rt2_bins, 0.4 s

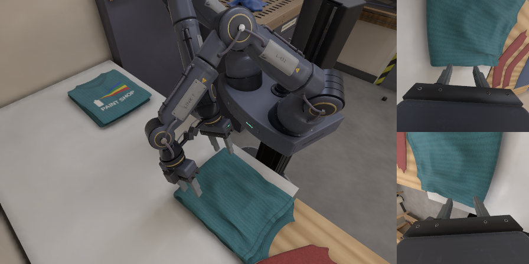R 324 101 104, -18 39 -90, 38 -82 -43, 50. L 500 184 105, -18 39 -90, -38 82 43, 50. Base. Camera 650 485 756, -33 -57 -75, -87 50 0

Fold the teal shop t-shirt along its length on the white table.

0 128 126 128 129 128 128 139 128 126 129 129 128 128 140 131 83 99
